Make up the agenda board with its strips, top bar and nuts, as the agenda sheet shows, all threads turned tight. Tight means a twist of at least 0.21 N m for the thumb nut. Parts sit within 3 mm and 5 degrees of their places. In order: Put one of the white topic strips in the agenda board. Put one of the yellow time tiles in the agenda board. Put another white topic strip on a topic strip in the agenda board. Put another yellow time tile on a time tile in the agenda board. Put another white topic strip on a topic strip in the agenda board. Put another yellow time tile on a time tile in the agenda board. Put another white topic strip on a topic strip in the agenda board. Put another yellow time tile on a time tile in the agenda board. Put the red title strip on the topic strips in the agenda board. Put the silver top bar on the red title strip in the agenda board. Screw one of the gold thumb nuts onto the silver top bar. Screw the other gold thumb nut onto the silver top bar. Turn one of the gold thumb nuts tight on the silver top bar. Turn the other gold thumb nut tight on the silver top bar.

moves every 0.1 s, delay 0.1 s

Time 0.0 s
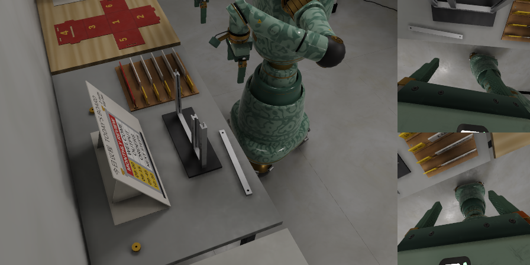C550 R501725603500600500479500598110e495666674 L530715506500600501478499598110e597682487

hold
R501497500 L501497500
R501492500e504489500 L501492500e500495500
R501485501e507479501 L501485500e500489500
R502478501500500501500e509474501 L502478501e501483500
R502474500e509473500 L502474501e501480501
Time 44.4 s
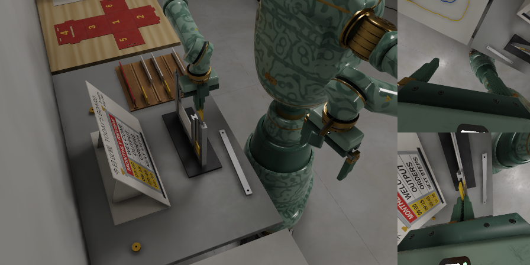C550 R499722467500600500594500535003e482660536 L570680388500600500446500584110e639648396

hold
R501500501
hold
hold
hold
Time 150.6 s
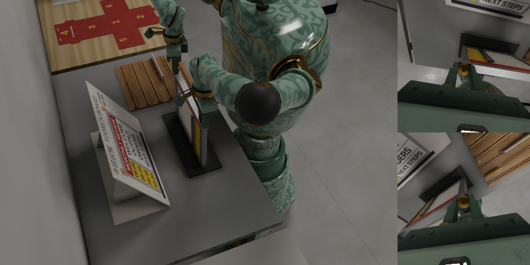C550 R479727520501600500500500600025e453664586 L504727456500600499468501595025e531643396

R501499501500544500500 L501499503500545500500
R500499501500553500500 L501499503500553500500
R501499501500555500500 L501499502500555500500
R500499501500555500500 L501500502500556500500
R500499501500555500500 L501500502500556500500
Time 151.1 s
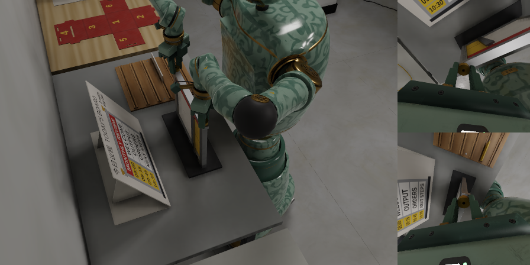C550 R479728520500600500570500572025e452668586 L504727456500600499542501591025e529651392

R500499501500555500500 L500500502499556500500
R500499501500555500500 L500500502499556500500
R500499501500555500500 L500500502499556500500
R500499501500555500500 L500500501500557500500
R500499501500554500500 L500500501500556500500
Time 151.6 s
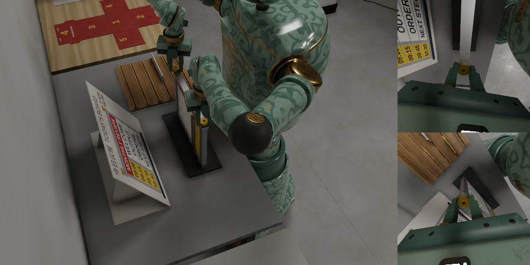C550 R479728520500600500594500465025e451675586 L504727457500600499600500499025e527663389

R500499501500555500500 L500500501500556500500e497523496
R500499501500555499500 L500500501499556500500
R500499501500554499500 L499500501499555500500
R500499501500554500500 L499500501500555500500
R500499501500555500500 L499500501500556500500
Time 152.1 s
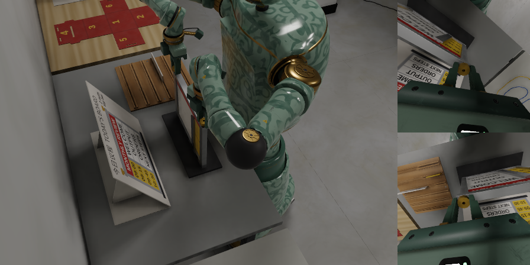C550 R479728520500600500528500404025e450680585 L504727457500600500558500418025e526671388

R500499501500555500500 L499500501500556500500
R500499501500553500500 L499500501500554501500e497523502
R500499501500544499500 L499500501500545501500
R501500501500532499500 L500500501500533500500
R501500500500517500500 L501500501500518500500
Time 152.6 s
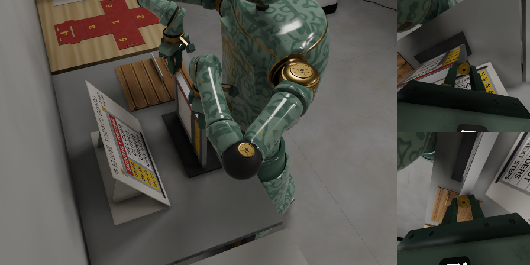C550 R479727520500600500432500427028e450688584 L504727457500600500460500409028e524682388

hold
hold
R501500500500520500500
R500499500500540500500
R500499501500547500500
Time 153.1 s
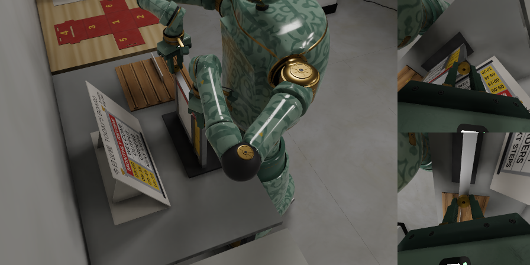C550 R479727520500600500413500451026e450690583 L504727457500600500450500413027e524683388

R500500500500545500500
R501500500500483500500
hold
hold
hold
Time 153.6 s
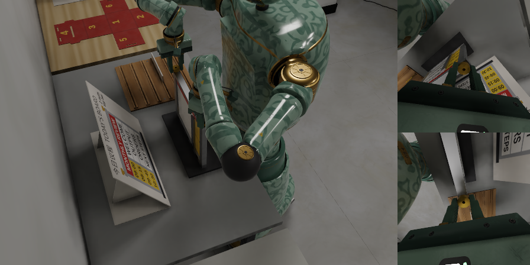C550 R479727520500600500408500461026e450690583 L504727457500600500450500413027e524683388

hold
R501499500500512500500
R501499500500522500500
R500499501500516500500
R500499501500506500500
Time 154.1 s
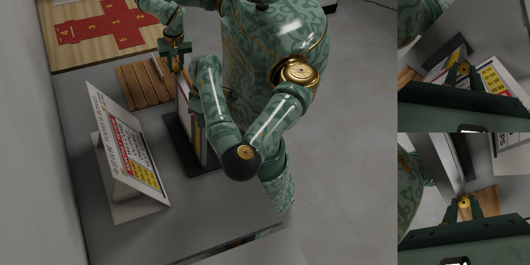C550 R479727520500600500402500479027e450691583 L504727457500600500450500413026e524683388

hold
hold
R501499500500514500500 L500499500500515500500
R501499500500528500500 L500499500500527500500
R500500500500532500500 L500499500499520500500
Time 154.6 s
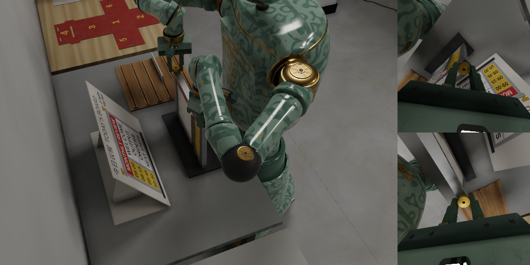C550 R479727520500600500400500502027e451693582 L504727457500600501433501425026e524685388

R501500500500530500500e502515495
R501500500500519499500
hold
hold
R500500500500504500500 L500499500500507500500
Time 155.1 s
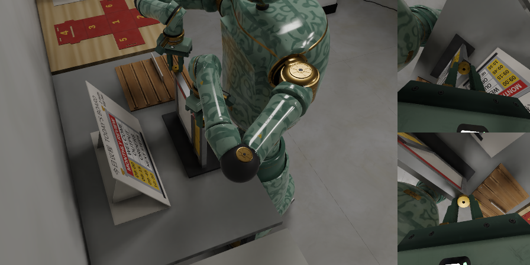C550 R479727520500600500405500530025e451697581 L504727457500600500430500429025e524685388

R500499500500508500500 L500499500500512500500
L500499500500509500500
hold
hold
R500499500500501500524 L500500499500501500524
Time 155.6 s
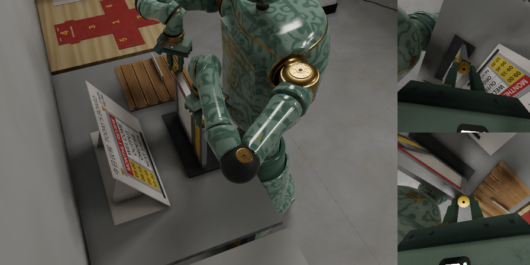C550 R479727520500600500407500536025e451700580 L504727457500600501422501437026e524686388

hold
hold
hold
R501498501500501500520e500503497 L501497501500500500520
R501489501 L501488501
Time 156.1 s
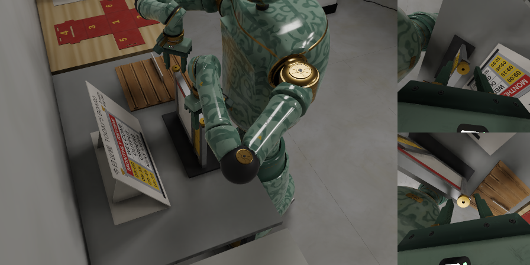C550 R479727520500600500407500537070e451700580 L504727457500600501422501437070e524686388

R500477501 L501477500
R499465504 L502465496
R497460509 L504459490
R493465520 L508465480
R490474529 L512475472
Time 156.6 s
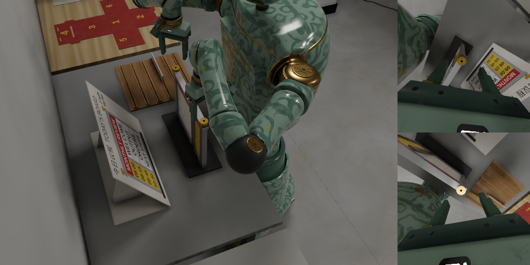C550 R477709525500600500407501537069e450688583 L505709452500600501422500438070e530672385

R490484527 L511484473
R492491521 L509491478e528493489
R496496512 L505497487e517495494
hold
L500500500499500500500
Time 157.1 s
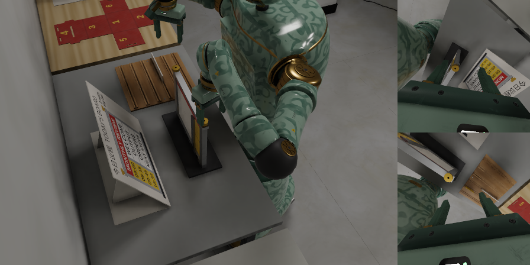C550 R474705534501600500407501537069e453684594 L509705443500600501422501438070e542669380

hold
hold
hold
hold
hold
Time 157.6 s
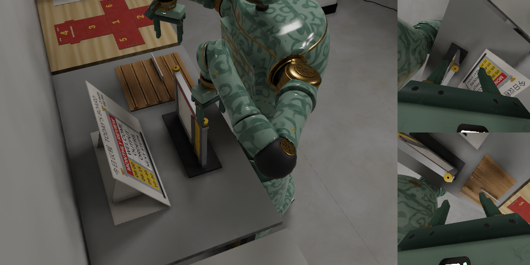C550 R474705534501600500407501537069e453684594 L509705443500600500422500438070e541669380

hold
hold
hold
hold
hold
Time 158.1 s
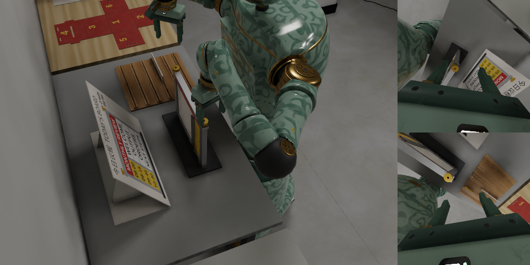C550 R474705534501600500407501537069e453684594 L509705443500600500422500438070e541669380

done
